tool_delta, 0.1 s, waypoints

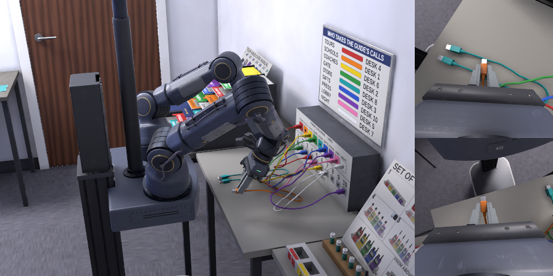R 86 833 1458, -50 87 -1, -2 0 100, 14. L 124 916 1720, -34 79 51, 83 0 56, 14. Base. Camera 938, -1 40 91, 100 3 0

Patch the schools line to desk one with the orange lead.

R504512498494500510486 L515501483500500500486 B500500500
